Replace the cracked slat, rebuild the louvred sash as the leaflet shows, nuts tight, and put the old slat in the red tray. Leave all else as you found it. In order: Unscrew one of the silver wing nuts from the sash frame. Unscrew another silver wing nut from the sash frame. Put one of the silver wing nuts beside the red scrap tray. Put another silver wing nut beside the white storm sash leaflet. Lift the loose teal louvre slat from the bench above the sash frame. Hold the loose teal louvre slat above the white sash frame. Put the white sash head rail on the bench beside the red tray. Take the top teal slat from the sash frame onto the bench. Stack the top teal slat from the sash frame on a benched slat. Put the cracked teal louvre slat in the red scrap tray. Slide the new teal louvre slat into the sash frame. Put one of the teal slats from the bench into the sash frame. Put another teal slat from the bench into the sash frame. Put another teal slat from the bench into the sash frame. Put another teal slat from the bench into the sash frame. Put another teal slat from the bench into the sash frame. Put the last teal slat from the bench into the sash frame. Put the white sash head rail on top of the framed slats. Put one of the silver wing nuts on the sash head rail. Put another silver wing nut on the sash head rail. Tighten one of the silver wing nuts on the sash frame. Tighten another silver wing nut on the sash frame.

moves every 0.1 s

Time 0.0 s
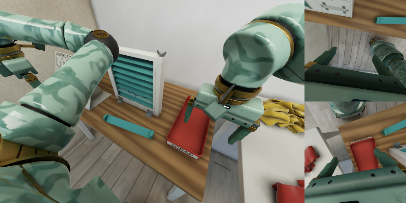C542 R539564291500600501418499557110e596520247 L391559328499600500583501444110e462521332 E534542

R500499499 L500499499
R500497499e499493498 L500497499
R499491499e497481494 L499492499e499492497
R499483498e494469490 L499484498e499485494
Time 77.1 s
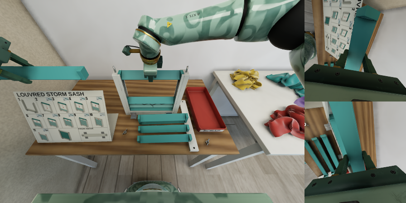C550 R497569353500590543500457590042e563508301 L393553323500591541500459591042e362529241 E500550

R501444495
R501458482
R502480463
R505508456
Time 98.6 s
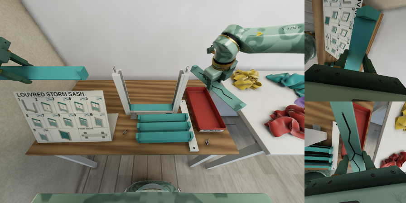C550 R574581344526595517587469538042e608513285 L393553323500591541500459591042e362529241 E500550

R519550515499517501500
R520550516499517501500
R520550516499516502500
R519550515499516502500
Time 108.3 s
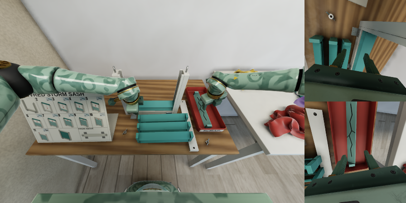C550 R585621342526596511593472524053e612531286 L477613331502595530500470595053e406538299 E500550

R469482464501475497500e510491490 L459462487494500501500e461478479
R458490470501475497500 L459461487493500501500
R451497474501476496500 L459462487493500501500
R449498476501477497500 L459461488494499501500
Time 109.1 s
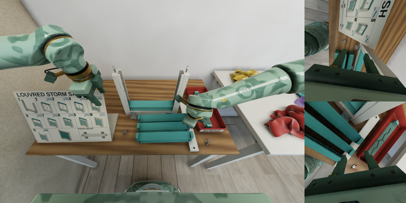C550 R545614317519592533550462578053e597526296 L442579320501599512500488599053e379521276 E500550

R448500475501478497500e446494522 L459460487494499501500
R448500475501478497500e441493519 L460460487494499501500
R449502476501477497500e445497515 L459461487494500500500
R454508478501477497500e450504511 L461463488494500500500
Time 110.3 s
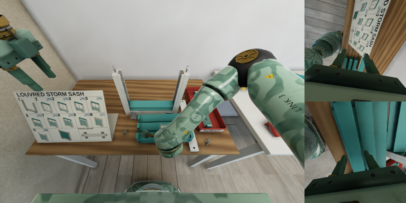C550 R514629301506590543498457590053e560535307 L415552311500600499500501600053e370514258 E500550

R501506503
R501513506
R502515507
R502513506
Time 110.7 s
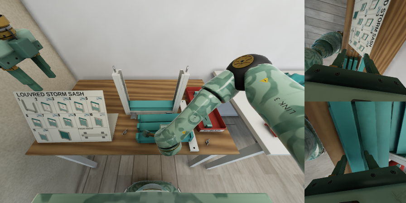C550 R515634303506590543498457590053e561538307 L415552311500600499500501600053e370514258 E500550

R501508503
hold
hold
R500499499500500500460
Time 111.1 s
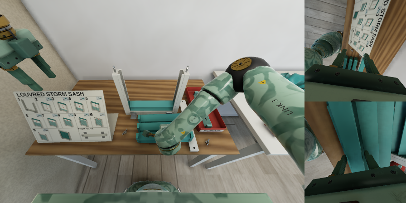C550 R515635304506590543498457590053e561540307 L415552311500600499500501600053e370514258 E500550

R500499499500500500460
R500500500500500500460
R500500500500500500490
R500497499500500500490
R500485499500500500490
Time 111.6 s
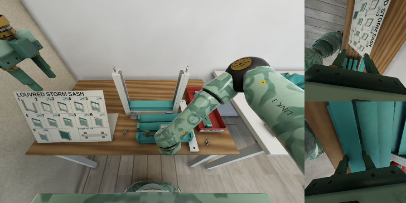C550 R515635304506590543498457590043e561539307 L415552311500600499500501600053e370514258 E500550

R500471500
R498457504
R495449509
R491446516500500501500
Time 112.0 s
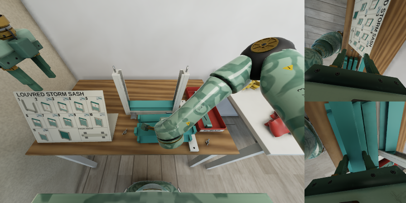C550 R514619306505590543498457590043e564527306 L415552311500600499500501600053e370514258 E500550

R488448521
R487449523500500501500
R486449523
R486449524500500501500
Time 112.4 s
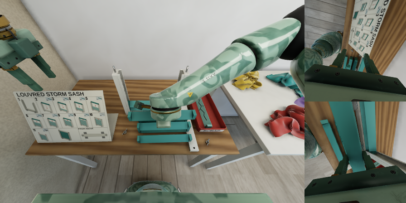C550 R509597315504590543499457590043e569512302 L415552311500600499500501600053e370514258 E500550

R486449524
R486449524501500502500
R486450524
R487450525
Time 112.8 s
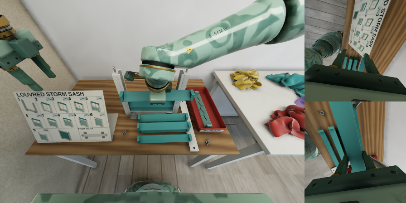C550 R503575325502590543499457590043e570502298 L415552311500600499500501600053e370514258 E500550

R487452527500500501500
R488458534500500502500
R491468542
R496484545501500501500
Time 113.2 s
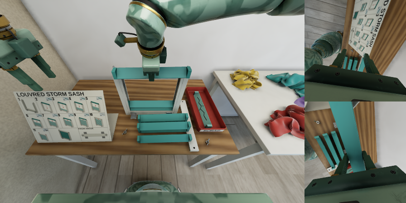C550 R498557339501591542500458591043e566497296 L415552311500600499500501600053e370514258 E500550

R499498543501500501500
R500511530
R500518515
R500513504
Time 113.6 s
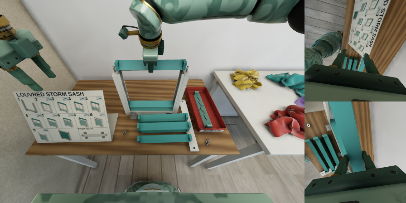C550 R498560352500591542500458591043e563502298 L415552311500600499500501600053e370514258 E500550

hold
R501500499
hold
hold
hold
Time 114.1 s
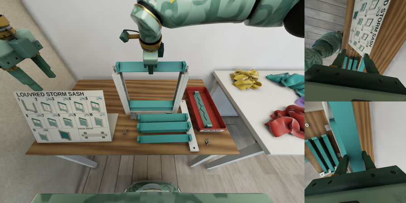C550 R498561353500590543500457590043e563503299 L415552311500600499500501600053e370514258 E500550

R500501499501500501500
R500502499502500501500
R500504499
R500506499501500500500
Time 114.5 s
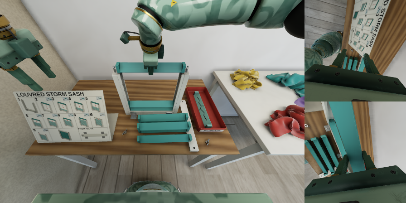C550 R498563353499590544501456590043e563503299 L415552311500600499500501600053e370514258 E500550

R500507499
R501506499
hold
hold
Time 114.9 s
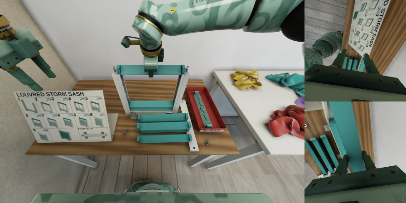C550 R498565353499589545501455589043e564504300 L415552311500600499500501600053e370514258 E500550

R500499500
hold
R500502499
R500513499
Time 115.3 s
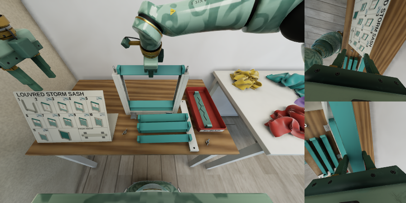C550 R498566353499589545501455589043e564505300 L415552311500600499500501600053e370514258 E500550

R500528499
R500543500499500500500
R500552500
R500555499499500500500
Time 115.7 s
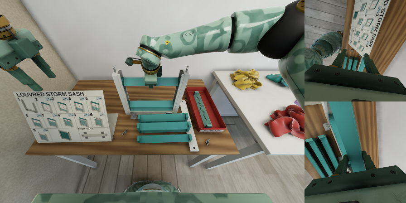C550 R498586353500590544501456590043e563514303 L415552311500600499500501600053e370514258 E500550

R500556499
R500556499499500500500
R500554499
R500543499
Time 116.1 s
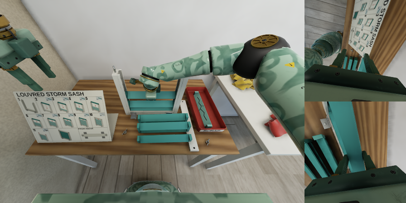C550 R498609353500591542501458591042e560528306 L415552311500600499500501600053e370514258 E500550

R500531499
R501521499
R500515499500500500511
R500508500
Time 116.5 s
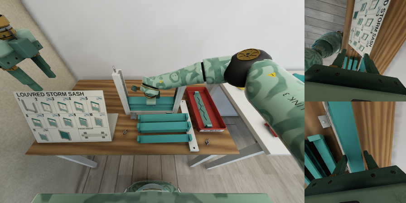C550 R498618353500591542501458591053e558535307 L415552311500600499500501600053e370514258 E500550

hold
hold
hold
hold
R500488494
